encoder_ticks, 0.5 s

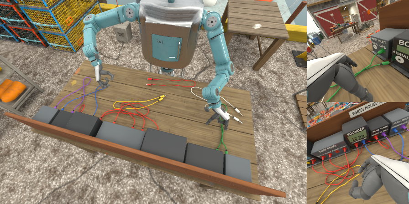R joints 26 75 -27 115 84 -53 83, 453 -283 982, 0 82 -57, 74 -38 -56, 15, tips 18 26 107, 17 68 108, 7 43 74. L joints 31 35 -22 98 0 -97 108, 541 408 892, 38 -3 -92, -9 -100 0, 64, tips 15 7 125, 15 -101 125, 6 -43 74. Torso joints 328. Base. Camera 921 142 1672, -49 -16 -86, -26 96 -3
2342,2898,1741,3353,3009,1441,2989,15,18,26,107,17,68,108,7,43,74,2397,2447,1793,3163,2045,944,3271,64,15,7,125,15,-101,125,6,-43,74,328,0,0,2048

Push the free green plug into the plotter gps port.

2333,2911,1745,3364,3012,1452,2995,15,18,26,107,17,69,108,7,43,74,2390,2452,1797,3176,2047,940,3273,64,16,6,124,15,-101,125,6,-43,74,328,58,-3,2048
